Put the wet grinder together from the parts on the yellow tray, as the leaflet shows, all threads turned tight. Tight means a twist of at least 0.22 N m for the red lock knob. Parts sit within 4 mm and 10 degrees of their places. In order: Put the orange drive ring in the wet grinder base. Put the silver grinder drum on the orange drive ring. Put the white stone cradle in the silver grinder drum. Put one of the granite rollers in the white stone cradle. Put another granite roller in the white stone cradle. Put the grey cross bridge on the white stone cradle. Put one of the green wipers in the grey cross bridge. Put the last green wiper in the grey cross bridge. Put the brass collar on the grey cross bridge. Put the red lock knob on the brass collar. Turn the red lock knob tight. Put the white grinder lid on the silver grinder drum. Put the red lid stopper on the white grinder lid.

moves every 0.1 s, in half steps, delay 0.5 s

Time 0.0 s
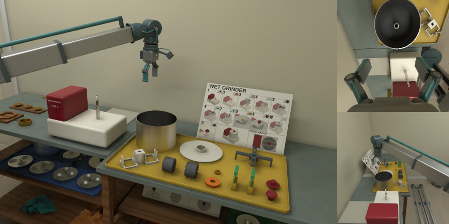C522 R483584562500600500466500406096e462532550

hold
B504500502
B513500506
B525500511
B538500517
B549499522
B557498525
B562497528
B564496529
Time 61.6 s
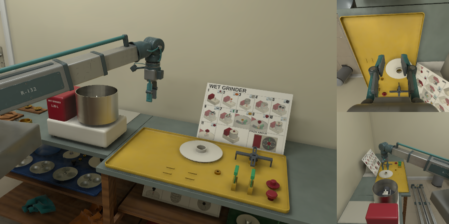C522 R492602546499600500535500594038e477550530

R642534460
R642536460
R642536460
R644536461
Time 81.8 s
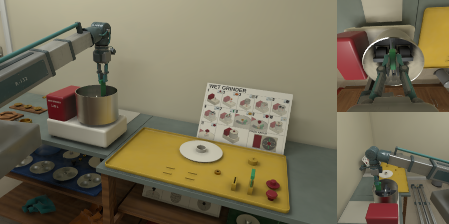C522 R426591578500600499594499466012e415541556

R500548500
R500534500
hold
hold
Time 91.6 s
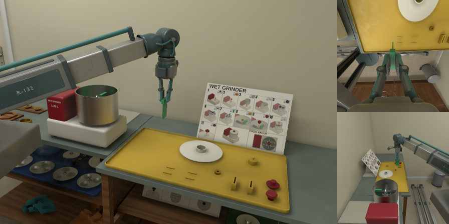C522 R495585512501600499594499466012e471535501

R361476570
R361480570
R361484570
R361490570
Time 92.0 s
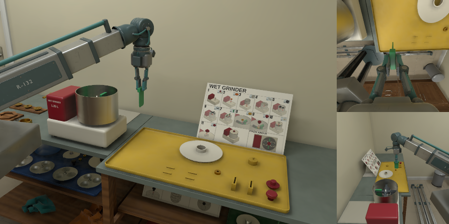C522 R470579524501600499594499466012e449530511

R361502570
R368520568
R400552553
R437578535
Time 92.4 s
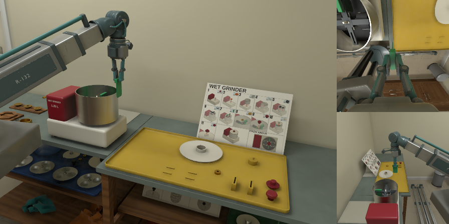C522 R449575535501600499594499466012e433528518

R472580516
R489560507
R497532501
hold
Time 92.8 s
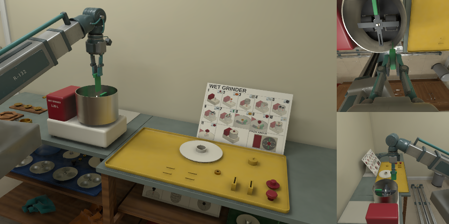C522 R424575547501600499594499466012e412528528

hold
hold
R502502501497500501500
R501502503494500505500
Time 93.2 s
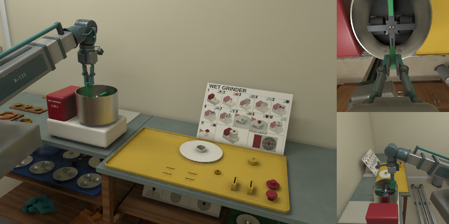C522 R416587551500600499594500466012e405539530

R501504503489500507500
R499506502489500507500
R500512500490500505500
R500518500494500505500
R500526500
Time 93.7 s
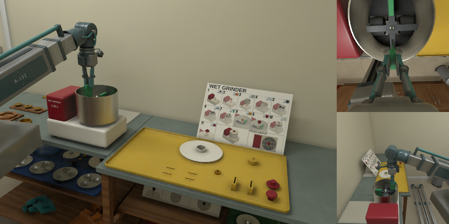C522 R416589551500600499594500466012e405540531

R500536500
R500548500
R500560500
R501576498
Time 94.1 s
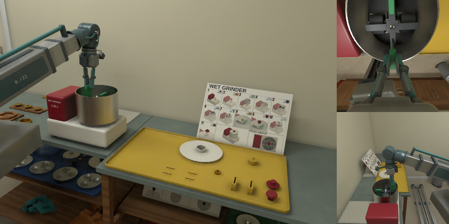C522 R416590551496600494594502466012e407541534

R498578493
R496558486
R495542484496500501500
R496528486
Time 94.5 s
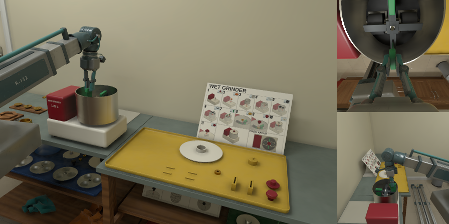C522 R416594552495600493594502466013e408544535

hold
R495514488
hold
hold
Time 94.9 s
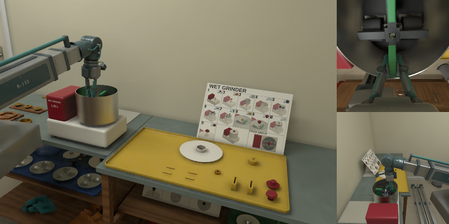C522 R416605553495600494594502466011e408553535

R497508491
R499500496
R501490498
R502478501
R501464503
R503456505
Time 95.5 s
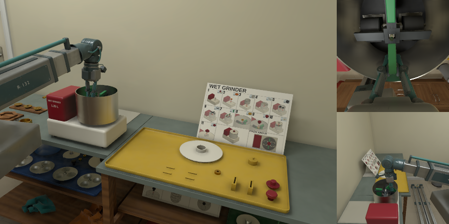C522 R417606553495600493594502466010e408554535

R501450504505500497500
R501446504513500493500
R501442503522500490500
R501442503529500488500
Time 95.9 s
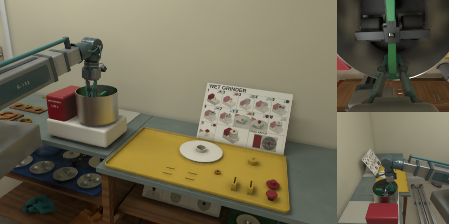C522 R417604553495600492594502466010e408551536

R502442501534500485500
R500442500534500485500
R500452500529500488500
R499464502522500490500
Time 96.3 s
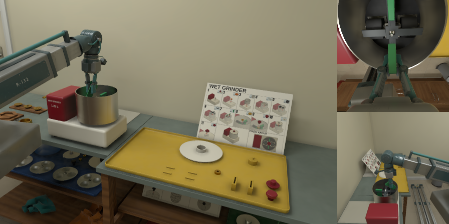C522 R417596554496600495594502466010e408545535

R501480503
R499492502507500498500
hold
R500500500
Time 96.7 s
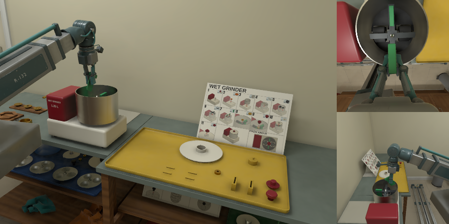C522 R417584554506599516594500466010e403536523

hold
R500498500
R506490495
R518482491
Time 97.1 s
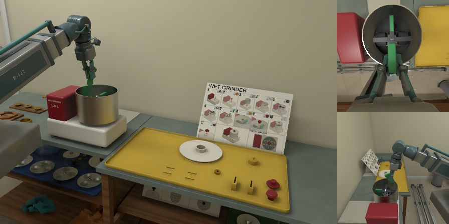C522 R417580554509597524594500466010e401535520

R545482476503500499500
R575490461505500497500
R601500445508500496500
R612506436508500496500
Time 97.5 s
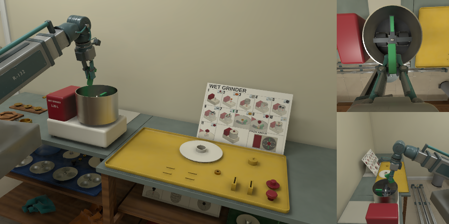C522 R417580554509597524594500466010e402535520

R616512436508500496500
R618514436508500496500
R618518436508500496500
R618520436508500494500
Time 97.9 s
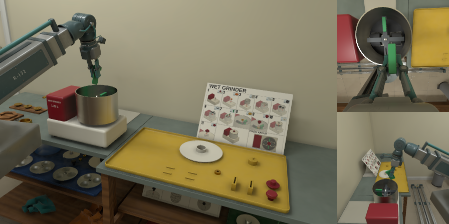C522 R426578549509596526594500466010e407533517

R616524436508502494500
R616526436508502496500
R616528438508502496500
R616532438508500496500
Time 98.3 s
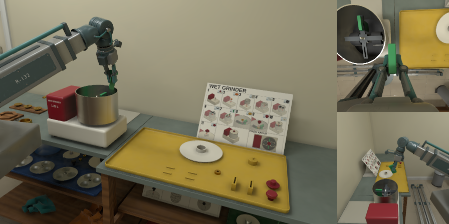C522 R449580537511594532594500467010e426536503

R614534437508500496500
R614536437508500496500
R614536437508500496500
R613540439508500496500
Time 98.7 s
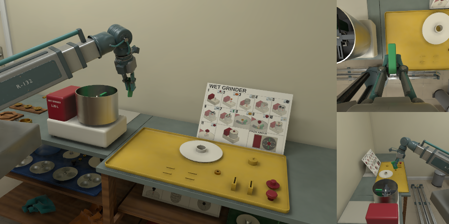C522 R470585525513592536594500466010e443540492

R613540439508502496500
R611542438508502496500
R611544438508500496500
R611546438508500496500
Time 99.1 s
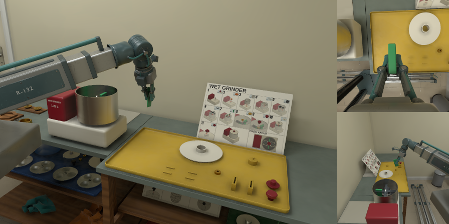C522 R488590516514590541594500466010e456544484

R611548438508500496500
R611548438508502496500
R611546440508502496500
R611548440508500496500
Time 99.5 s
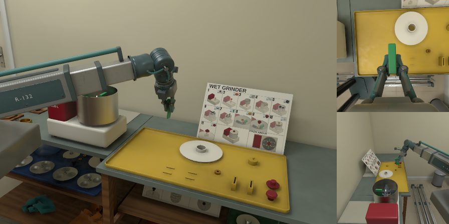C522 R510598503516587546594500466010e477553470

R611548440508500496500
R609550440507500498500
R609552440507500498500
R606556441508500496500
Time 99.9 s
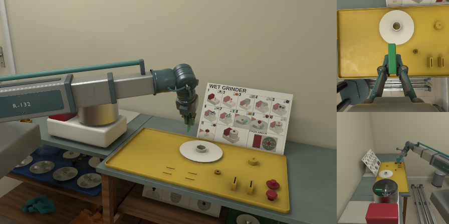C522 R528606494518585549594500466010e491559462

R601566444
R592578447505502497500
R575588461505502497500
R555594471
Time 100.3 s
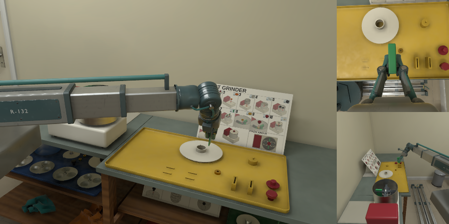C522 R550616482519582554594500466010e514570449

R530580484
R513556492
R503530497500500500500
hold
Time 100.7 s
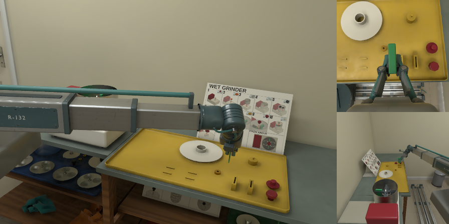C522 R565627473521580557594500466010e526579441

hold
hold
R498504499
R496506499
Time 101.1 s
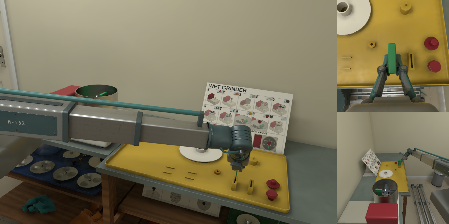C522 R570640471522579558594499466010e533593437

R494510498
R496510499
hold
hold
hold
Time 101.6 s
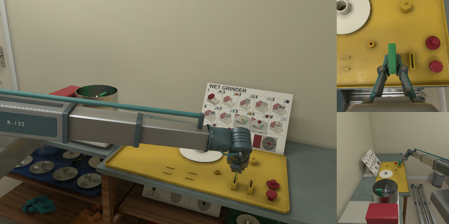C522 R570641471521579558594499466010e533594437

R501504498
R501508498
R501514498
R500518500
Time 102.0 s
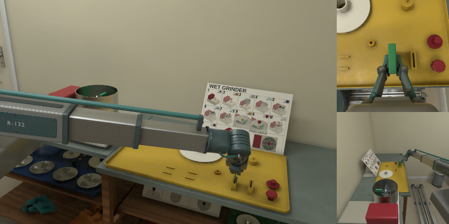C522 R570642470521579558594499466010e533595437

R500522500
R500524500
R500524500
R500522500
R500514500
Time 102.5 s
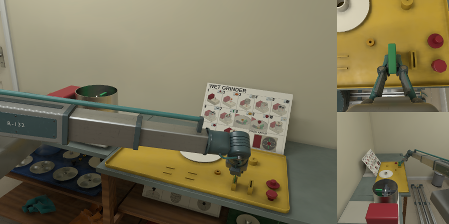C522 R570644470521579558594499466010e533596437

hold
hold
hold
R500500500500500500522
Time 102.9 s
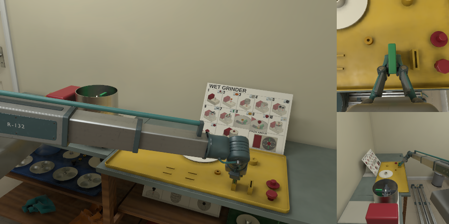C522 R570649470521579558594499466010e533601437

hold
hold
hold
hold
hold
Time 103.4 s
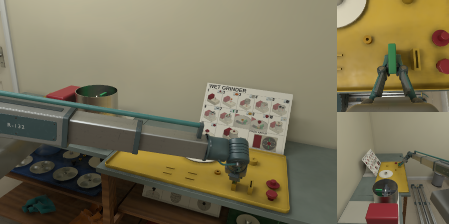C522 R570650470521579558594499466011e533601437

hold
hold
R500486500497500501500
R500474500493500502500
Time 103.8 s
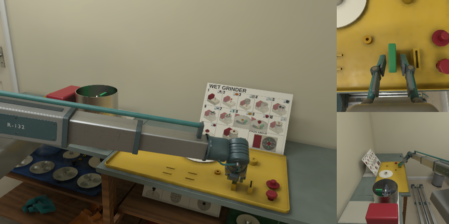C522 R570650470521579558594499466032e533601437

R499464502481500507500
R501464504469500511500
R503462505460500515500
R503462505455500515500
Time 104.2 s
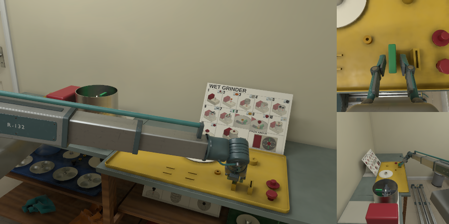C522 R570649470521579558594500466032e533601437

R501462504455500515500
R501462504455500517500
R503462505455500517500
R503464505457500516500
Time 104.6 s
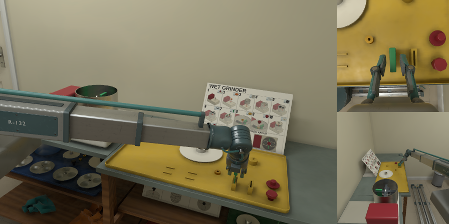C522 R570643471517588545594500466032e536591444

R501470503465500512500
R501476503474500511500
hold
R499494502
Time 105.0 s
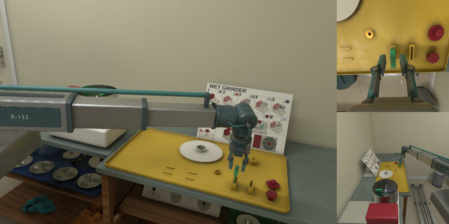C522 R570636471507598519594500466032e541580458

hold
hold
hold
R502508501498500499500
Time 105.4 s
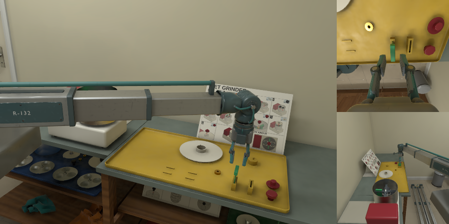C522 R570631472500600501594500466032e546575467

R503518499
R501536498498502499500
R501548498
R500546500
R500534500
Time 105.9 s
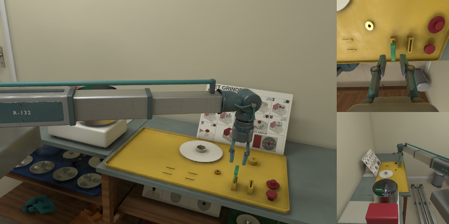C522 R570631472500600501594500466032e546575467

R500518500
hold
hold
R500500500500500500468
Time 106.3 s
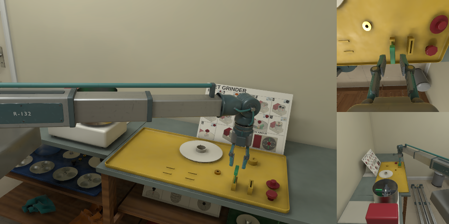C522 R570638472500600499594500465032e546581468

hold
hold
hold
hold
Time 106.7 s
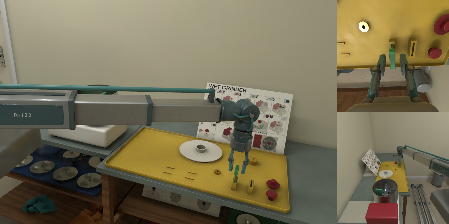C522 R570641472500600500594499465032e546583468

hold
hold
hold
R500486500
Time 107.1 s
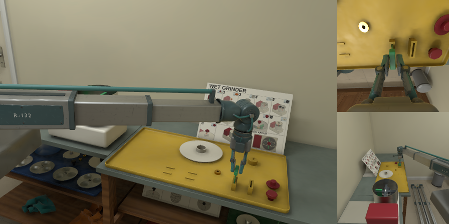C522 R570641472500600500594499465012e546583468

R500468500
R496436501
R488408505
R462388520
R435384534
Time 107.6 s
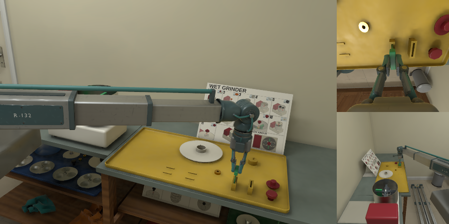C522 R570640472500600500594499465012e546583468

R405396550
R387412559
R375430564
R370440567
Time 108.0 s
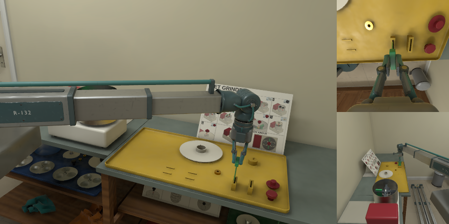C522 R568626473501600500594499465012e543570468

R368444566
R368448568
R368448568
R368448568
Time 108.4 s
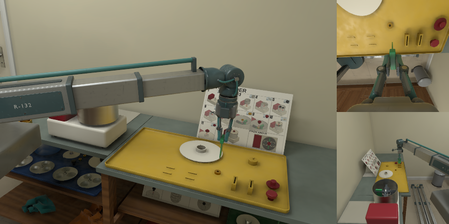C522 R550610482501600499594499465012e525556477

R368448568
R368450568
R368450568
R368452568
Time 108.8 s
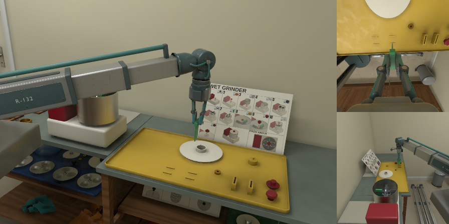C522 R526600494501600499594499465012e503548487

R365454569
R365456569
R365460569501498503500
R365462569
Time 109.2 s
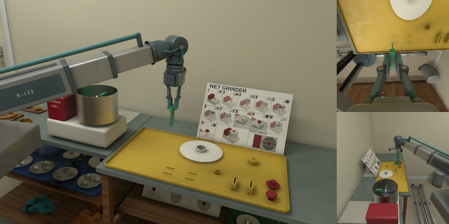C522 R506592505501600499594499465012e486542494

R363466570
R363468570
R363472570
R363476570
